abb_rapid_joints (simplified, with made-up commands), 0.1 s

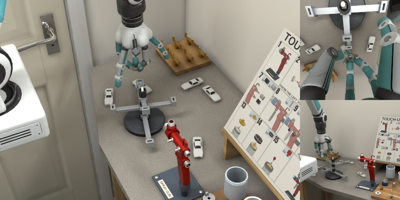R joints -15 19 123 1 37 -93, 479 113 138, 0 1 -100, -29 96 1, 15, tips 0 -15 146, 91 -30 144, 10 14 147, -9 12 146, -92 -30 144. Torso joints 759. Base. Camera 68 -989 1030, 28 70 -66, 91 -41 -4
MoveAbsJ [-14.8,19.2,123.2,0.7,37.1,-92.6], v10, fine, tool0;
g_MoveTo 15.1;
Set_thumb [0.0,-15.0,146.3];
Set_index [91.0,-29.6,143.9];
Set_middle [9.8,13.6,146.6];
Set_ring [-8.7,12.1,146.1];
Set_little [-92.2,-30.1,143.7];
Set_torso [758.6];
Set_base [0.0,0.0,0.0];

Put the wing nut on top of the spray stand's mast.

MoveAbsJ [-8.5,14.5,126.7,0.0,38.8,-107.3], v400, fine, tool0;
g_MoveTo 0.3;
Set_thumb [0.0,-9.3,143.4];
Set_index [89.9,-29.0,144.6];
Set_middle [6.8,7.6,143.6];
Set_ring [-6.5,8.6,144.3];
Set_little [-89.8,-29.7,144.3];
Set_base [0.0,-0.1,0.0];
